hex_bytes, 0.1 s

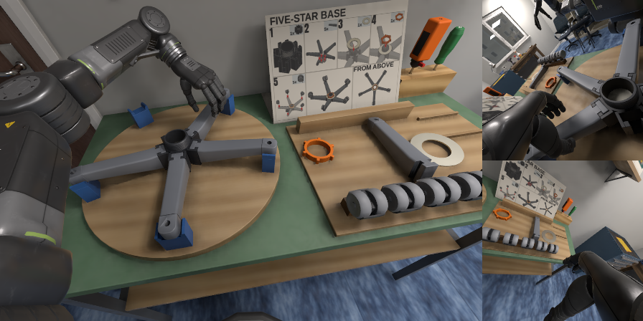R 425 175 12, 0 100 0, 37 0 93, 96, tips 15 -12 123, 21 106 124, 4 106 125, -13 107 122, -28 104 102. L -123 331 492, 9 100 -4, -87 10 48, 52, tips 15 -13 124, 22 -81 125, 4 -80 125, -12 -81 121, -27 -83 109. Base. Head 22 39. Camera 430, -5 75 66, 100 7 0

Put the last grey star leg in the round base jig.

8008008008008008000008008008008008008008008008008008008008008008007EB70F7E47FF83174173E800800800800800800800800800800800800800800800800800800800800
